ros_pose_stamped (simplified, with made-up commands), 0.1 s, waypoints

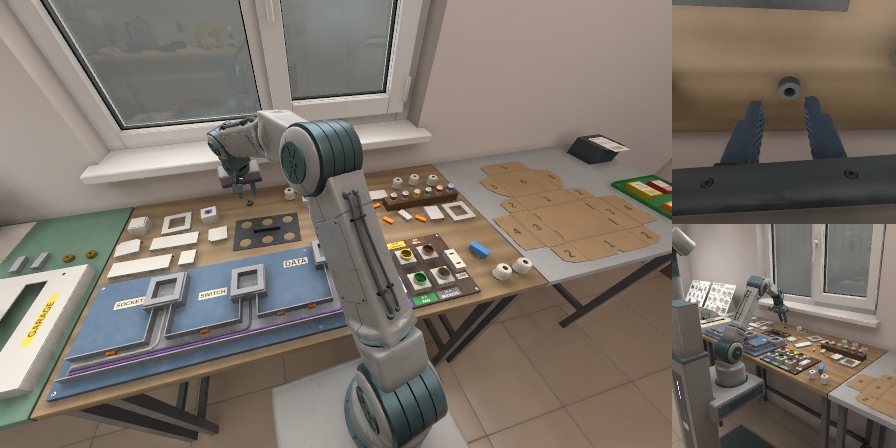R 692 197 67, 34 0 -94, -2 100 -1, 33. Base. Camera 2 125 550, 68 -22 -70, -31 -95 0
pose: {position: {x: 0.6917, y: 0.1972, z: 0.0666}, orientation: {x: -0.011, y: 0.985, z: -0.003, w: 0.170}}
gripper: {position: 0.0327}
base: {forward: 0.0000, left: 0.0000, turn_left: 0.000}

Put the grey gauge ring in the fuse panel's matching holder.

pose: {position: {x: 0.6986, y: 0.2023, z: 0.0575}, orientation: {x: -0.011, y: 0.985, z: -0.002, w: 0.173}}
base: {forward: 0.0003, left: 0.0000, turn_left: 0.000}
